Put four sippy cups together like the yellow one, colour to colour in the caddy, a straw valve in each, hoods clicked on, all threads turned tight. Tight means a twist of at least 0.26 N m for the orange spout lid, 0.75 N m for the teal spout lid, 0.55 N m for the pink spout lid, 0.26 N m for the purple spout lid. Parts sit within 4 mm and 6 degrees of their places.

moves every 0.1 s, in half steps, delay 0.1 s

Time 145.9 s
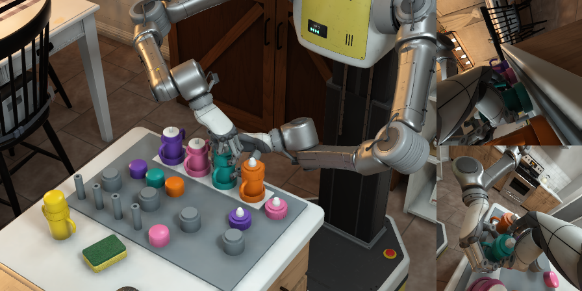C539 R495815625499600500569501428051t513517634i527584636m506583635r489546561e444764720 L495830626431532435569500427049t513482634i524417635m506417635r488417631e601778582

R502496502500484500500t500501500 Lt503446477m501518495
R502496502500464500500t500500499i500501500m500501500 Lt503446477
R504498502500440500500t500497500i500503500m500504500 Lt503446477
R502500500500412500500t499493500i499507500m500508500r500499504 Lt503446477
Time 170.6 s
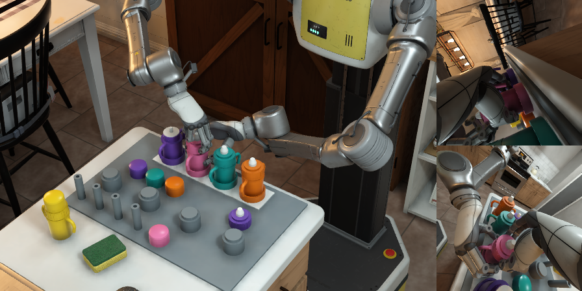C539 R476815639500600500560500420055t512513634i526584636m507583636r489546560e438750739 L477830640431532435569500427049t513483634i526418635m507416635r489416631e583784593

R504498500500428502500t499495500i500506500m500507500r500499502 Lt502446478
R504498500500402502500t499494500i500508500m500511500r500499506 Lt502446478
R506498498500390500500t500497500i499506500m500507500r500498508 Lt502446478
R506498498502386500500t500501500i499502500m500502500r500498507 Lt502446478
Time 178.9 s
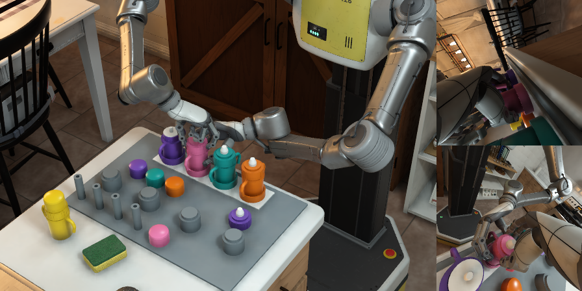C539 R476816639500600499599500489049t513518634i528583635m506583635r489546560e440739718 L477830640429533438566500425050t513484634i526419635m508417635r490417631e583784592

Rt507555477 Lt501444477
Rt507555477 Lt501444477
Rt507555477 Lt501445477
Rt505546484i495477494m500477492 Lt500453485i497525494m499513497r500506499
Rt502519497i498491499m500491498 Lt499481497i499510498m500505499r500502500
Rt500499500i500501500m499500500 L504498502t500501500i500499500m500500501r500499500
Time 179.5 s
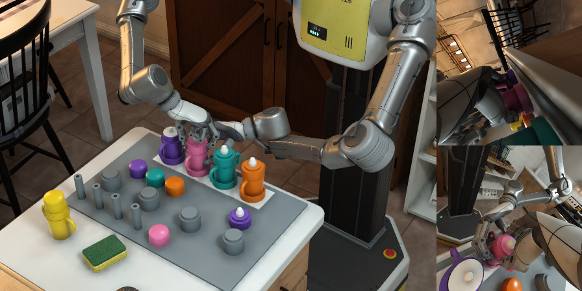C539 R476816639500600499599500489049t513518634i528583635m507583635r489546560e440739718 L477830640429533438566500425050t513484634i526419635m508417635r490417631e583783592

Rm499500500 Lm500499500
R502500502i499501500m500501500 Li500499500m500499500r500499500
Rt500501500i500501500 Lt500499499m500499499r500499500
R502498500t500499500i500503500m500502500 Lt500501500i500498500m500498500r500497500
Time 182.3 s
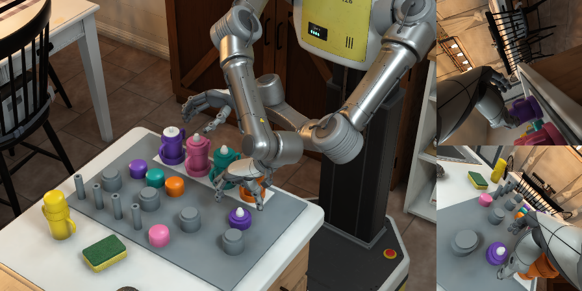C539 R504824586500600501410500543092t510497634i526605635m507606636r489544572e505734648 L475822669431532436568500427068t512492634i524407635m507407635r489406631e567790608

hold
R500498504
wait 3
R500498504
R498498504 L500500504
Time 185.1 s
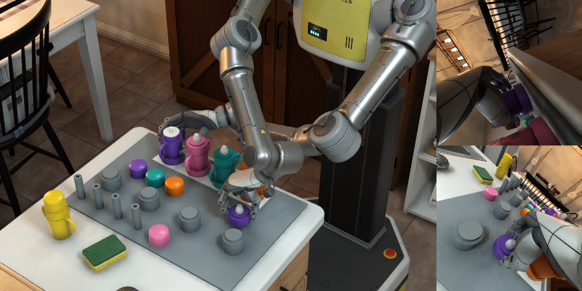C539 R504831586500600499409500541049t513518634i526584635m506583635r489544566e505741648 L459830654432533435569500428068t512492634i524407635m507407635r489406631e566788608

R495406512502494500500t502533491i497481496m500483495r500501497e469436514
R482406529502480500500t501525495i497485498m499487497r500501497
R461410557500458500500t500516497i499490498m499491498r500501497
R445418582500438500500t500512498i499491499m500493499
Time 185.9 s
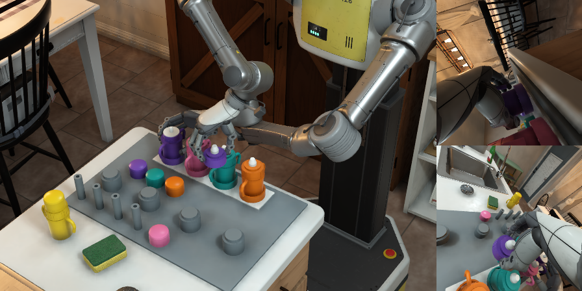C539 R487799611500600498403499475050t513516634i526583636m507582636r489546560e474702673 L459830654432533435569500428068t512492634i524407635m507407635r489406631e566788608

R431496607502420500500t507555478
R431498607502420500500t506553479r500501499
R432500604502420500500t505548483i497473493m500476492e437492674
R436502600500424500500t504541488i497477495m500480494e458494665
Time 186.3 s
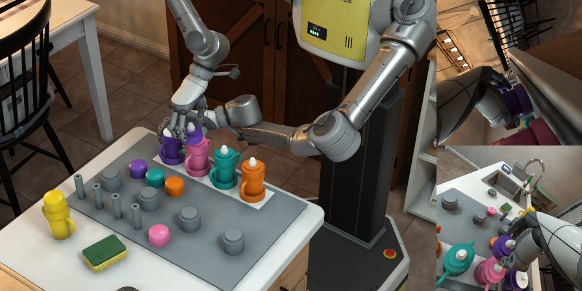C539 R471799633500600499436500423049t513518634i527583636m506582635r489546561e453695707 L458830654432533435569500428068t512492634i524407635m507407635r489406631e566788608

R444508590500432500500t503533491i497482496m500484495r499500499e475504640
R452520569500446500500t502524495i497486498m500488497e479526608 L504498498
R467540544500464500500t501516498i498490499m500493499e480544561
R479546523500480500500t500512499i499492499m500494499e483540521
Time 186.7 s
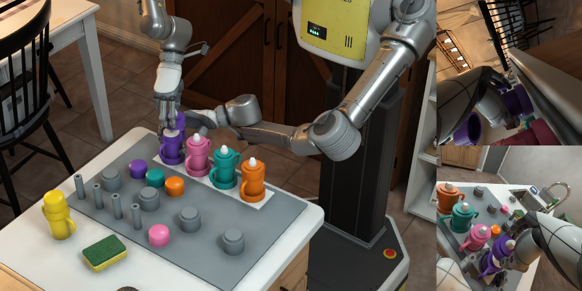C539 R460802651500600499477499403050t513516634i526583636m507582636r488547560e446696738 L458830654432533435569500428068t512492634i524407635m507407635r489406631e566788608

R493534508502490500500t501515498e490524499
R500518502t502524496i499488498m500490497r501500501e495512490
Rt503536491i498482496m500484495r501499502e498506494
Rt506551482i497474493m500476491
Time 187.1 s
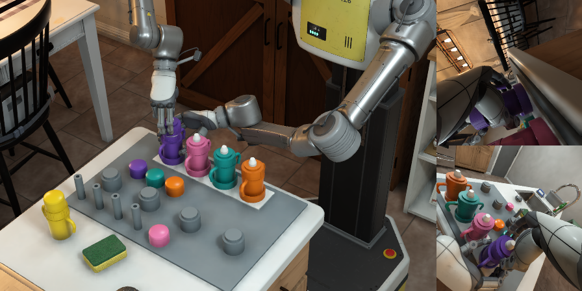C539 R457809653500600500484500401051t513516634i526583636m506582636r489547560e444702741 L458831654432533435569500428068t512492634i524407635m507407635r489406631e566788607

Rt506554479i497472492m499475491
Rt506552480r500501499
Rt505548483i497474493m499477492
Rt504541488i497478495m500481494
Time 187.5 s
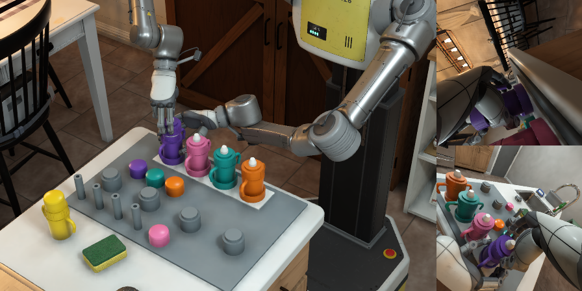C539 R457809653500600500484500401049t513517634i527582636m506582635r489546561e444702742 L458830654432533435569500428068t512492634i524407635m507407635r489406631e566788607

R508498498t503533491i497482496m500485495 L504496498
Rt502525495i497486498m500489497r500500499
Rt501517497i498490498m500493498 L504498500
R506500500t501513498i499492499m500494499
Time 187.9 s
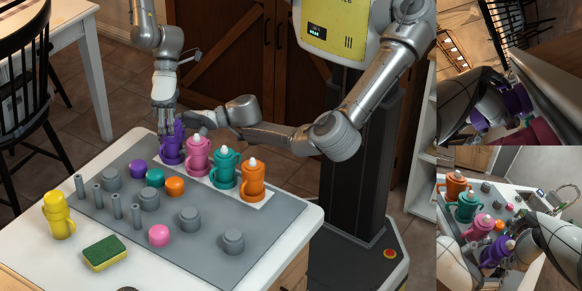C539 R458809653500600500484500401050t513516634i526583636m506582636r489547560e444703741 L458830654432533435569500428068t512492634i524407635m507407635r489406631e566788607

Rt501512499i499493499m500495499
Rt502522497i498489498m500491498r500500502 Li500501500
R502500500t504538490i498481496m500483495r500499503 Lt501496500i500505500m500504500r500504500
R500502498t507554479i497472492m500475491r500499502 L504498500t501493500i500508500m500507500r500507500
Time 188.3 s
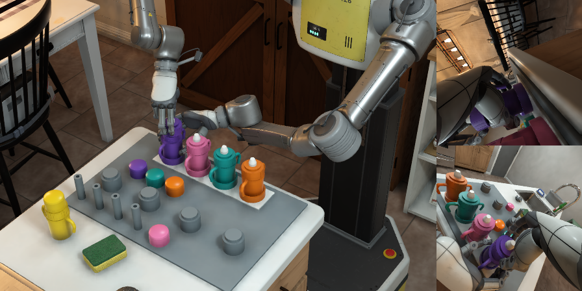C539 R458809652500600500484500401051t513516634i526583636m506582636r489547560e444703741 L458830654432533435569500428068t512491634i524408635m507407635r489406631e566788607

R502506498t507556477i497470492m499473490 Lt502490500i500510500m500510500r500510500
R504508498t507554478m499474490r500500499 Lt502489500i500510500m500511500r500511500
R504510500t505548483i496473493m499476492r500501499 Lt500499500m500511500r500511500
R504510500t504541487i497477494m500480493r500501498 Lt501488499m500502499r500502500
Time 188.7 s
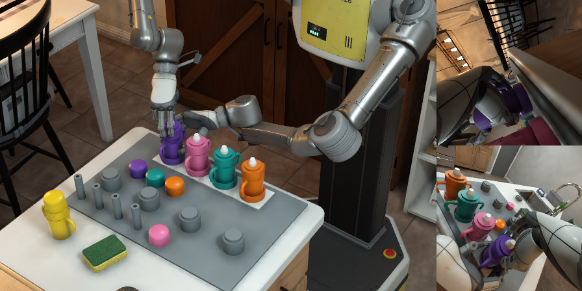C539 R457811652500600500484500401049t513518634i527583636m506582636r489546562e444704740 L459830654432533435569500428053t513485634i525416635m506415636r489416632e566788607

R504510500t503533491i497481496m500484495 L504498500t503465492i499515497m500506497r500504499
R504510500t502525495i498485497m500488497 Lt506446481i498525493m500511496r500507498
R504508500t501517497i498490498m500492498 Lt507445478i498529491m500515495
R504508500t501512499i498492499m500495499 Lt507444477i498532490m499518495
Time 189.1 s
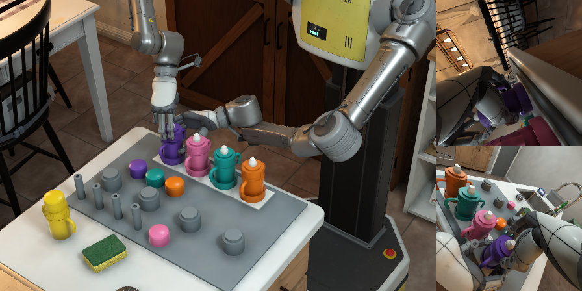C539 R457814652500600500484500401050t513516634i526582635m507582636r489547560e443706739 L459830653432533435569500428050t513483634i524417635m507416635r489417632e567788607

R502508502t501513498i498494499m500496499 Lt507445477i498533490m499519495
R502498500t502523497i498490499m500492499r500499501 L502498500t507445477
Rt504539490i498482497m500485496r500499502 Lt507445477
R504500500t506550483i498475494m500478493 Lt507445477
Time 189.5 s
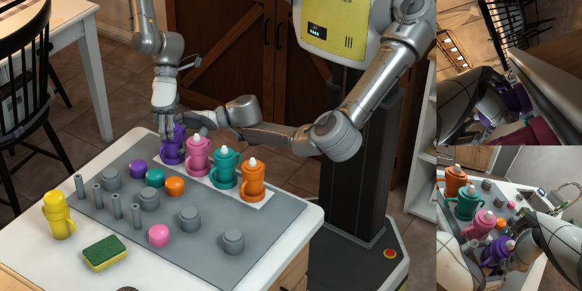C539 R457814652500600500484500401051t513516634i526582636m507582636r489546560e443706739 L459830653432533435569500428050t513483634i525418635m506417635r489417632e567788607

Rt506550482 Lt507445477
Rt506549483m499478492r500501499 Lt507445477
Rt506548483i496475493 Lt507445477
R504500500500502500500t505542487i497478495m499481494 Lt507445477
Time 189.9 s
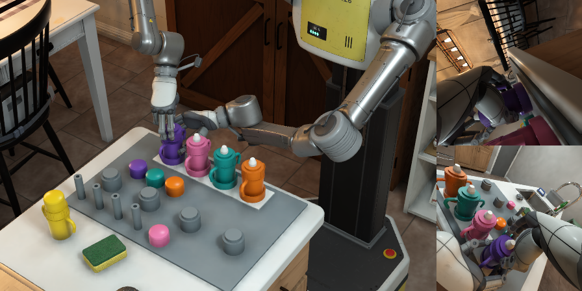C539 R457814652500600500484500401049t513517634i527582636m507581636r489546561e443706739 L459830653432533435569500428050t513483634i525418635m506417635r489417632e567788607

R504502502500520500500t501519497i499491499m500492498 Lt507445477
R504504502500542500500t500500499i501500500m501500500r500499501 Lt507445477m500518495
R504504504500570500500t500500499m501500500 Lt507445477
R504504502502594500500t500501500 Lt507445477
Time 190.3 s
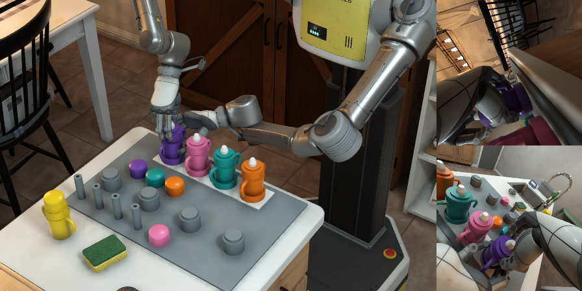C539 R457814652500600500463500407052t513515634i527583636m507582636r489546561e442710741 L459830654432533435569500428050t513483634i525418635m507417635r489417632e567788607

R504502502500606500500t501511500i498495499m499496499r500498510 Lt507445477
R504502502500608502500t503529495i497486497m499487496r500498507 Lt507445477
R506502502502608502500t505547486i497477495m499478493r500499503 Lt507445477
R506502502502608502500t507558477i497471492m499473490r500500497 Lt507445477
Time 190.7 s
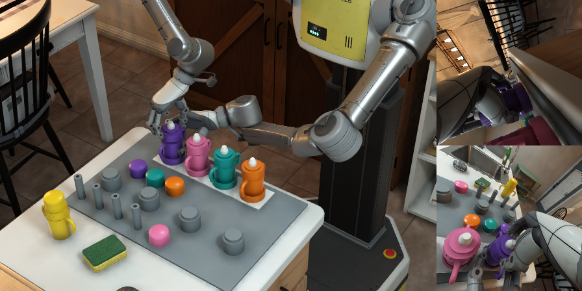C539 R457815653501600499409501459050t513516634i526582635m507582635r489544568e440718729 L459830653432533435569500428050t513483634i525418635m507417635r489417632e567788607

R506502502502608502500t507556478 Lt507445477
R506502502502608502500t506552480i496474493m499476491r500500497 Lt507445477
R506504502502608500500t505545485i496478495m499479493r500501497 Lt507445477
R506504502502608500500t503537490i497482496m499483495 Lt507445477
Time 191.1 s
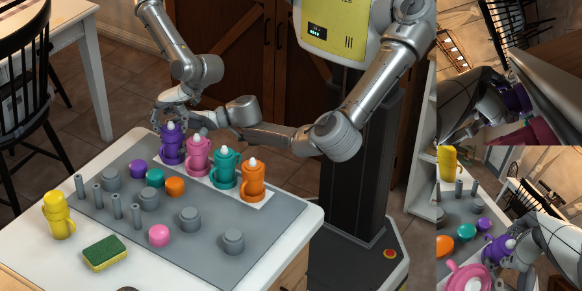C539 R458815653500600499407501537049t513518634i527582635m507582635r489544564e443726712 L459830653432533435569500428050t513483634i525418635m507417635r489417632e567788607

R506504502502606500500t502529494i498486498m500487497r500501497 Lt507445477
R506504502502606500500t501520497i499490499m500491498r500501497 Lt507445477
R506504500502608500500t500513498i499493499m500494498 Lt507445477
R506504500500608498500t500510499i499495499m500496499r500501499 Lt507445477
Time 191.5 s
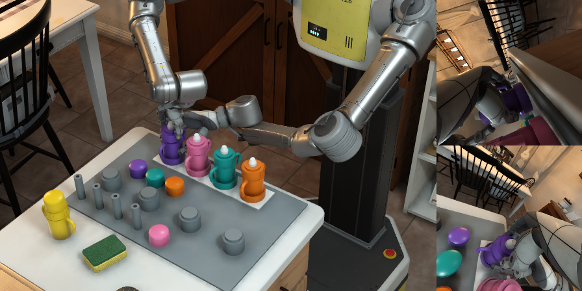C539 R458815653500600499462501592050t513517634i527583636m507582635r489545561e445736704 L459830653432533435569500428050t513483634i525418635m507417635r489417632e566788607

R506504500500608498500t500512499i499493499m500494499 Lt507445477
R506504500500608498500t501521497i498489499m500490498r500500501 Lt507445477
R504504498500608498500t503536491i497481497m499483495r500500502 Lt507445477
R504504498500608498500t505552481i496473493m499475491 Lt507445477
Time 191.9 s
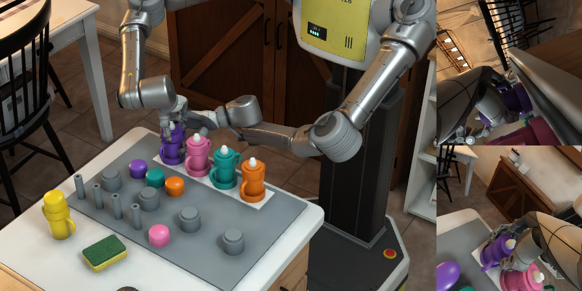C539 R459815652500600499540501592050t513516634i527583635m507582635r489546561e444745707 L459830653432533435569500428050t513483634i525418635m507417635r489417632e567788607

R504504500500606498500t505549482i497474493m499476491r499500500 Lt507445477
R504504500500608498500t504546484i497476494m500479493 Lt507445477
R502504500500608498500t503542487i497479495m500482494r500501499 Lt507445477
R502502500500608498500t502534491i497484497m499485496r500501499 Lt507445477
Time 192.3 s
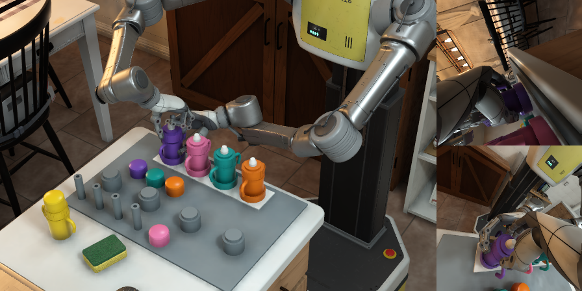C539 R459815652499600500593501536049t513517634i527582635m507581635r489546561e441750719 L459830653432533435569500428050t513483634i525418635m507417635r489417632e567788607

R502502500498608498500t501526495i498488498m499489498r500501499 Lt507445477
R502504500498608498500t500519497i498492499m500493499 Lt507445477
R502504500498608498500t499514498i499494499m500495499 Lt507445477
R500502500498608498500t499512499i499495500m500497500 Lt507445477
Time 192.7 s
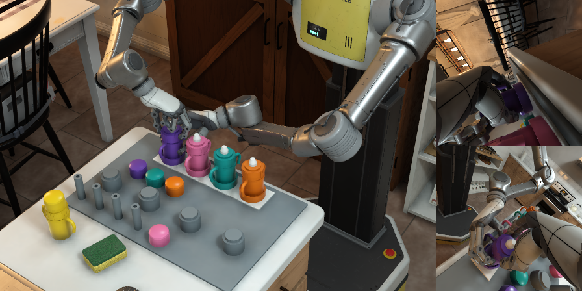C539 R458815652499600500591501458050t513516634i526582635m507581635r489547560e438751739 L459830653432533435569500428050t513483634i525418635m507417635r489417632e567788607

R500502500498594498500t500516498i499493499m500495499r500499500 Lt507445477r501508498
R502504502498578498500t500525495i498489498m500490497r500499501 Lt507445477
R502504502498556500500t502538490i498482496m500483495 Lt507445477
R504502500498534500500t503546485i497478495m499480493 Lt507445477
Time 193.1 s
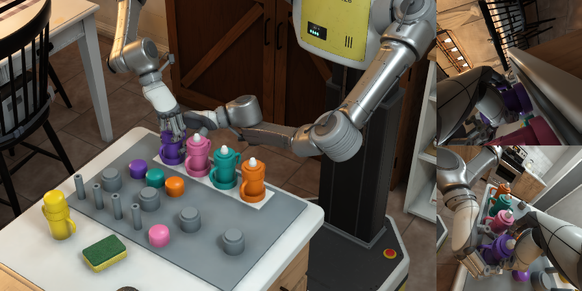C539 R458816652500600500547500412050t513516634i526582635m507581635r489546561e439744754 L459830653432533435569500428049t513483634i526418635m507417635r490417631e567788607

R504502500500518500500t503546485i497477495 Lt507445477
Rt503544486i497479495r500500499 Lt507445477
Rt502540488i498481496m500483495 Lt507445477
Rt501533491i498484497m501486496 Lt507445477
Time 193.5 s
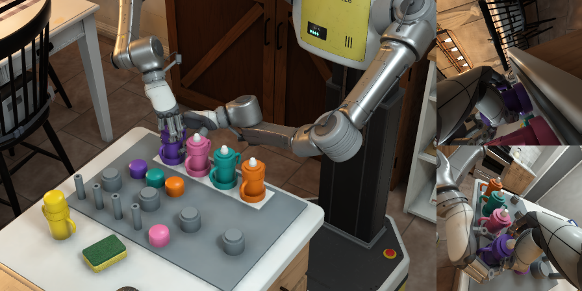C539 R458816652500600500536500407049t513517634i526582635m506581635r489546561e439741755 L459830653432533435569500428049t513483634i526418635m507417635r490417631e567788607

R502498500t500524496i498489499m501491498 Lt507445477
R504498500500498500500t500510499i499495499m500496499 Lt507445477
R504498500500496500500t500501500i499500500m499500500 Lt507445477
R504498500500492500500t500501500i500501500 Lt507445477
R504496500500490500500t500501500m500501500 Lt507445477
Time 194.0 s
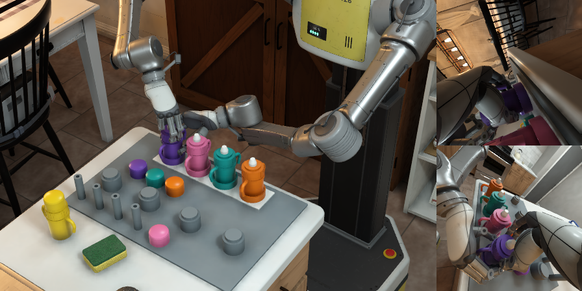C539 R458815652500600500538500408052t513515634i526583635m506582635r489546560e439741755 L459830653432533435569500428049t513483634i526418635m507417635r490417631e567788607

R504494500500474500500t500501500i500501500 Lt507445477
R506492500500454500500t500499500i500502500m500502500 Lt507445477
R506494500500426500500t499495500i500506500m500506500r500499502 Lt507445477
R504498498500402500500t499493500i500508500m500511500r500499506 Lt507445477
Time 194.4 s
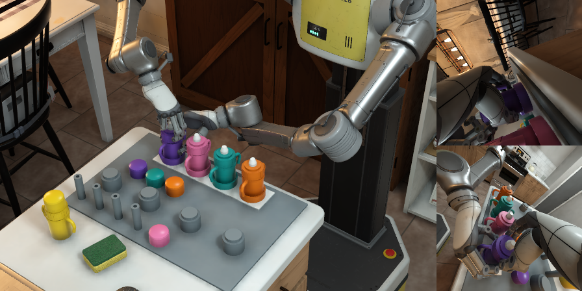C539 R458815652500600500561500421056t512513634i526585636m506584635r489546560e439744753 L459830653432533435569500428049t513483634i526418635m507417635r490417631e567788607

R506500498500390500500m501508500r501497507 Lt507445477
R506498500502386500500t500499500i499502500m501503500r501498507 Lt508445477
R506496502502384502500t500502500r500499505 Lt508445477
R506496502502384502500 Lt508445477
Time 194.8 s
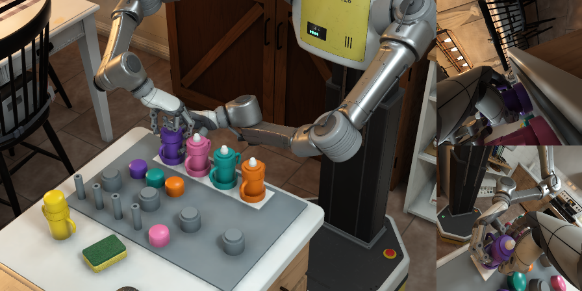C539 R458815652501600499600499491069t512508634i526592636m507592635r490543568e439751736 L459830653432533435569500428049t513483634i526418635m507417635r490417631e567788607

R506496502502386502500t500502500r500500502 Lt508445477
R504498502502386502500 Lt508445477
R504498502502386504500e520446409 Lt508445477
R504496502502386504500e521414415 Lt508445477e500500500
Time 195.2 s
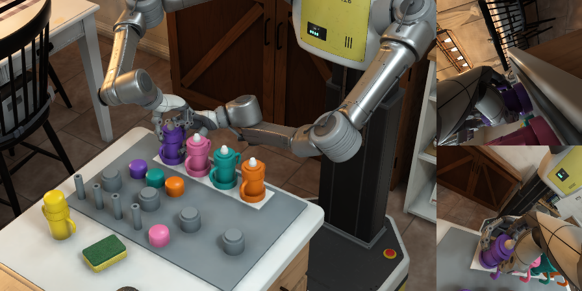C539 R459815652502600499572500569066t512510634i525592636m507592636r489543571e442750716 L459830653432533435569500428049t513483634i526418635m507417635r490417631e567788607

R502494502502386504500e524410428 Lt508445477
R500496504502384504500e524424442 Lt508445477
R498496504500386502500 Lt508445477
R498496504500386502500 Lt508445477
